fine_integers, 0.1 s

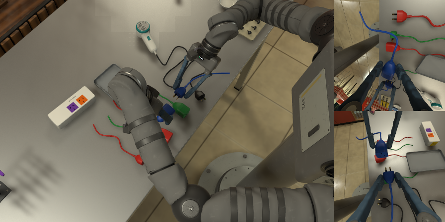R 448 -131 122, 37 48 -80, 84 -54 7, 32. L 506 -19 136, -37 -15 -92, 82 -51 -24, 40. Camera 480 423 1112, 1 -43 -90, -99 -12 5
44845,-13092,12162,-24066,-13563,-8563,3226,50643,-1863,13615,-26128,-15205,6167,3963

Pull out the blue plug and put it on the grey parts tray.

48418,-13609,12160,-24356,-13118,-8549,0,52387,796,13618,-26966,-12742,6080,69
